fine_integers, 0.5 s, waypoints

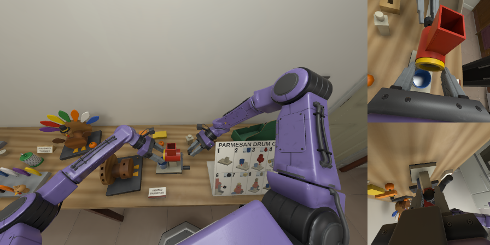R 438 -208 966, -3 77 -64, -99 5 11, 27. L 474 -52 972, -37 -62 -70, -92 36 17, 59. Base. Camera 126 -30 1547, 65 -27 -71, -38 -92 0
43849,-20828,96610,-16340,18162,8814,2723,47385,-5250,97243,14112,-19102,3869,5903,0,0,0

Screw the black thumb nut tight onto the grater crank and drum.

42245,-18808,97299,-12232,22313,10900,1930,47209,-5409,97132,14127,-19091,3838,4906,10,0,3
